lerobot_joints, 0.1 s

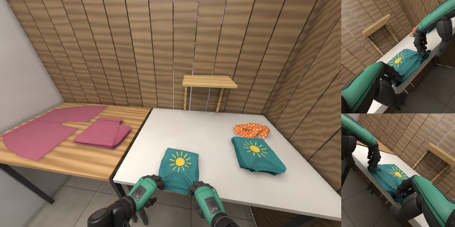R joints 30 56 -81 137 -26 -58 81, 337 -41 826, 34 21 -92, 86 34 39, 31, tips 15 24 124, 21 70 125, 4 69 125, -13 70 122, -28 72 109. L joints -13 60 -36 140 -21 -38 64, 337 106 824, 34 -21 -92, -84 36 -40, 30, tips 15 -24 124, 21 -70 125, 4 -69 125, -13 -70 121, -27 -72 109. Torso joints 267. Base. Camera 136 14 1342, 83 13 -54, 15 -99 -2
{"right_j1.pos": 29.9, "right_j2.pos": 56.4, "right_j3.pos": -80.7, "right_j4.pos": 137.3, "right_j5.pos": -26.0, "right_j6.pos": -57.6, "right_j7.pos": 80.5, "right_grip.pos": 32, "right_thumb_x.pos": 14.8, "right_thumb_y.pos": 23.9, "right_thumb_z.pos": 124.3, "right_index_x.pos": 20.9, "right_index_y.pos": 69.7, "right_index_z.pos": 125.3, "right_middle_x.pos": 4.2, "right_middle_y.pos": 69.3, "right_middle_z.pos": 125.2, "right_ring_x.pos": -12.6, "right_ring_y.pos": 70.0, "right_ring_z.pos": 121.8, "right_little_x.pos": -27.8, "right_little_y.pos": 72.1, "right_little_z.pos": 109.1, "left_j1.pos": -13.2, "left_j2.pos": 60.4, "left_j3.pos": -35.6, "left_j4.pos": 139.6, "left_j5.pos": -20.6, "left_j6.pos": -37.8, "left_j7.pos": 63.9, "left_grip.pos": 32, "left_thumb_x.pos": 15.2, "left_thumb_y.pos": -24.0, "left_thumb_z.pos": 124.4, "left_index_x.pos": 21.1, "left_index_y.pos": -69.5, "left_index_z.pos": 125.3, "left_middle_x.pos": 4.1, "left_middle_y.pos": -69.5, "left_middle_z.pos": 125.2, "left_ring_x.pos": -12.5, "left_ring_y.pos": -69.9, "left_ring_z.pos": 121.4, "left_little_x.pos": -27.4, "left_little_y.pos": -71.6, "left_little_z.pos": 109.0, "t1.pos": 266.7, "forward.pos": 0.0, "left.pos": 0.0, "turn_left.pos": 0.0}

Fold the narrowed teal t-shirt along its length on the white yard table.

{"right_j1.pos": 29.3, "right_j2.pos": 56.9, "right_j3.pos": -81.0, "right_j4.pos": 138.2, "right_j5.pos": -26.5, "right_j6.pos": -57.8, "right_j7.pos": 80.4, "right_grip.pos": 32, "right_thumb_x.pos": 14.8, "right_thumb_y.pos": 24.0, "right_thumb_z.pos": 124.3, "right_index_x.pos": 21.0, "right_index_y.pos": 69.9, "right_index_z.pos": 125.3, "right_middle_x.pos": 4.4, "right_middle_y.pos": 69.0, "right_middle_z.pos": 124.9, "right_ring_x.pos": -12.1, "right_ring_y.pos": 69.6, "right_ring_z.pos": 121.1, "right_little_x.pos": -27.7, "right_little_y.pos": 72.1, "right_little_z.pos": 109.1, "left_j1.pos": -12.8, "left_j2.pos": 61.1, "left_j3.pos": -36.5, "left_j4.pos": 140.3, "left_j5.pos": -20.7, "left_j6.pos": -38.7, "left_j7.pos": 64.0, "left_grip.pos": 32, "left_thumb_x.pos": 14.9, "left_thumb_y.pos": -23.3, "left_thumb_z.pos": 124.2, "left_index_x.pos": 21.1, "left_index_y.pos": -69.5, "left_index_z.pos": 125.3, "left_middle_x.pos": 4.2, "left_middle_y.pos": -69.4, "left_middle_z.pos": 125.2, "left_ring_x.pos": -12.5, "left_ring_y.pos": -69.9, "left_ring_z.pos": 121.3, "left_little_x.pos": -27.0, "left_little_y.pos": -71.5, "left_little_z.pos": 109.4, "t1.pos": 265.9, "forward.pos": 0.0, "left.pos": 0.0, "turn_left.pos": 0.0}
